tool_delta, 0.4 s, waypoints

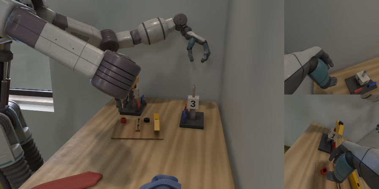R -93 452 1288, 1 100 0, 47 0 88, 41, tips 21 27 153, 34 89 155, 9 89 154. L 317 240 1513, -8 93 -36, -98 0 21, 41, tips 21 -28 153, 30 -88 154, 6 -89 154. Base. Camera 549, 0 29 96, 100 0 0

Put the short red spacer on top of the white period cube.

R502498567500501497500t500500500i500500500m500500500 L500500499500500500501t500500500 B500500500
